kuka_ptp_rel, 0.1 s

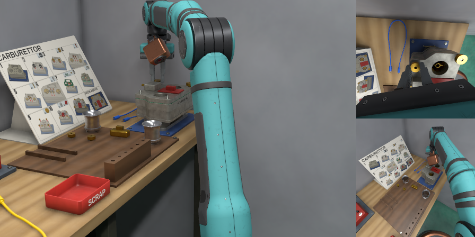R joints 19 16 77 0 87 -158, 781 -250 129, 0 0 -100, -66 -75 0, 22. Camera -736 672 539, 80 -53 -30, -55 -83 0

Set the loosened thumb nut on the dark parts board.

GRIP(0.0)
